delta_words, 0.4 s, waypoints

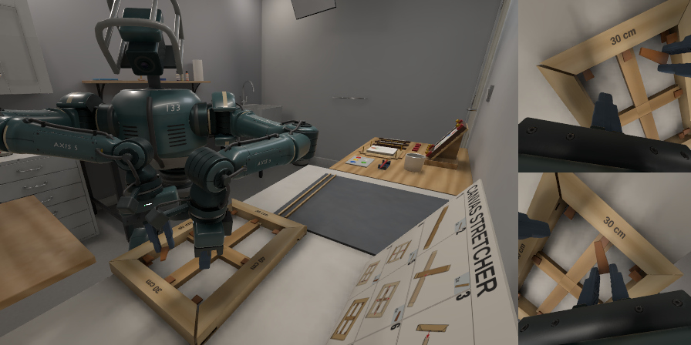R -211 339 449, 18 98 -8, -94 15 -29, 18. L -109 338 391, -14 98 12, -27 -15 95, 0. Base. Camera 422, 0 35 94, 100 0 0

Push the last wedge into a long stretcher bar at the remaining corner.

R away 1 tipaway 0 close 18 L right 0 tipaway 0 B545465527
